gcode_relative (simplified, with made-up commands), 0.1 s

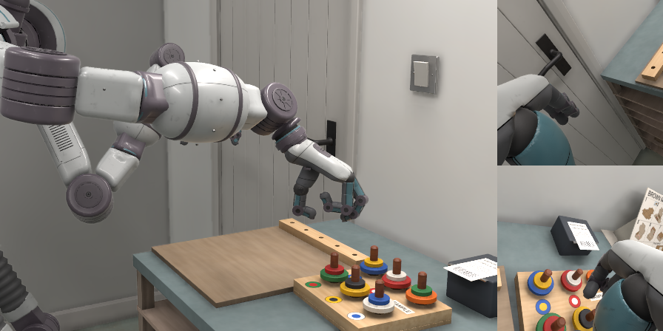R 817 -399 159, 0 -1 -100, 96 -30 0, 29, tips 24 24 133, 24 92 135, 9 54 93. L 561 218 209, 1 0 -100, -100 0 -1, 119, tips 21 13 152, 30 -130 154, 6 -130 154. Base. Camera 633 -1710 571, 2 97 -22, 100 -2 0

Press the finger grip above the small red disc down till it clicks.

T1 G91 G1 X-11.8 Y3.5 Z12.1 A0.0 B0.0 C0.0 S28.5
